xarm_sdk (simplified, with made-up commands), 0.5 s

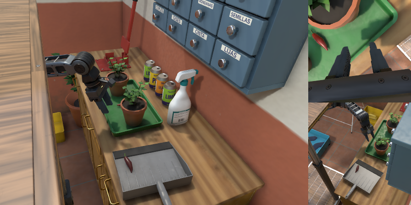R 502 -477 91, -8 -34 -94, -82 56 -13, 41. Camera -292 -302 698, 73 -37 -58, -40 -91 7
arm.set_servo_cartesian([502.1, -477.4, 91.3, -172.1, -18.6, -126.8])
arm.set_gripper_position(373)

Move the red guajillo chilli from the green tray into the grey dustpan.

arm.set_servo_cartesian([581.9, -554.2, 92.9, -175.8, -27.7, -108.3])
